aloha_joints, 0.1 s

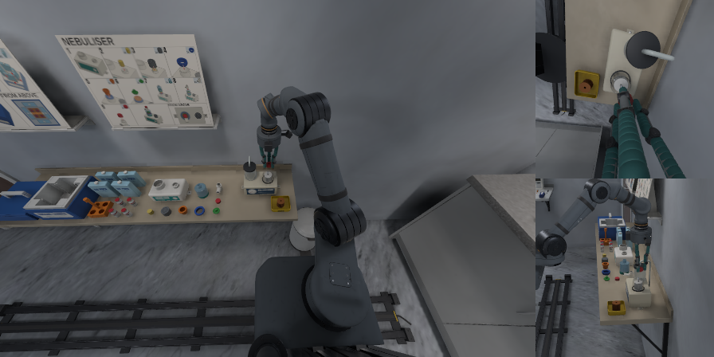R joints 11 -35 40 82 -19 68 -140, 607 144 198, 0 0 -100, 57 82 0, 28. Torso joints 813. Camera 14 167 840, 61 -2 -79, -3 -100 0
[0.187, -0.603, 0.704, 1.427, -0.328, 1.183, -2.445, 0.22, 0.813]

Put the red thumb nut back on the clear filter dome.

[0.202, -0.638, 0.724, 1.473, -0.302, 1.101, -2.468, 0.16, 0.813]
